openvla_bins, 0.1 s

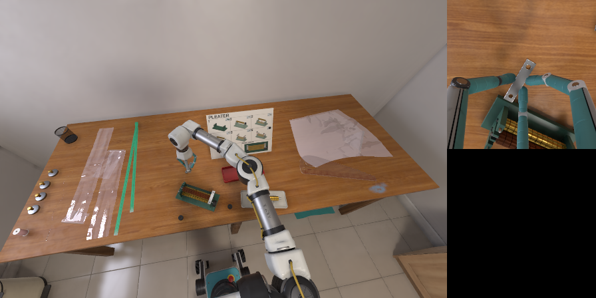R -205 113 1005, 0 58 81, 95 26 -19, 14, tips 0 -17 200, 9 8 198, -9 8 198. Camera 1762, 0 -58 -82

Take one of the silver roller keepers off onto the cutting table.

129 133 136 128 128 128 0 128 128 128 128 128 128 128 128 128
